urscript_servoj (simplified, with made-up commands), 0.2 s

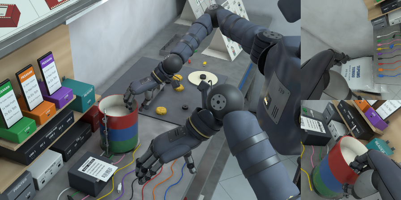R joints 93 74 -114 124 31 -42 66, 517 -281 158, 21 1 -98, 96 21 21, 24, tips 15 27 125, 20 67 125, 4 66 125, -12 67 122, -27 69 110. L joints 76 61 -42 124 71 -102 50, 475 270 374, 0 0 -100, -100 0 0, 96, tips 15 12 123, 21 -106 124, 4 -106 125, -13 -107 122, -28 -104 102. Torso joints 786. Base. Camera 575 861 973, -8 -82 -56, -100 8 2
right: servoj([1.6276, 1.2879, -1.9827, 2.1591, 0.5493, -0.7417, 1.1538])
right: rq_move(190)
right: set_thumb([0.015, 0.027, 0.125])
right: set_index([0.020, 0.067, 0.125])
right: set_middle([0.004, 0.066, 0.125])
right: set_ring([-0.012, 0.067, 0.122])
right: set_little([-0.027, 0.069, 0.110])
left: servoj([1.3193, 1.0696, -0.7406, 2.1558, 1.2447, -1.7788, 0.8811])
left: rq_move(0)
left: set_thumb([0.015, 0.012, 0.123])
left: set_index([0.021, -0.106, 0.124])
left: set_middle([0.004, -0.106, 0.125])
left: set_ring([-0.013, -0.107, 0.122])
left: set_little([-0.028, -0.104, 0.102])
set_torso([0.786])
set_base([0.000, 0.000, 0.0000])

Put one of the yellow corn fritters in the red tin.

right: servoj([1.6455, 1.2940, -1.9767, 2.1670, 0.5797, -0.7517, 1.1320])
right: rq_move(191)
right: set_index([0.021, 0.067, 0.126])
right: set_middle([0.004, 0.067, 0.125])
right: set_little([-0.027, 0.069, 0.109])
